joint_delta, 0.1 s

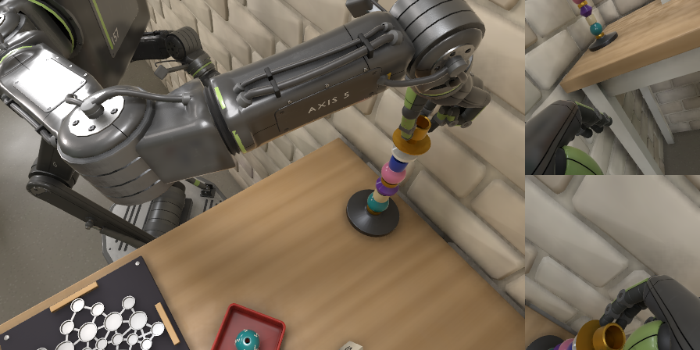R joints 106 40 -90 64 106 -70 -16, 619 -237 1163, -1 -1 -100, 77 64 -2, 22, tips 14 28 124, 24 64 126, 6 65 125, -10 40 63, -21 39 56. L joints -25 3 -31 136 -1 -60 1, 288 -8 862, 16 -28 -95, -87 41 -27, 96, tips 15 12 123, 21 -106 124, 4 -106 125, -13 -107 122, -28 -104 102. Torso joints 456. Base. Camera 434 -613 1553, -6 56 -83, 99 11 1

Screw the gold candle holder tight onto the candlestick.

R544516435608356536838485t503516495i498492498m500493497r500500498l501501499 L501500501500501499500500 B500500500
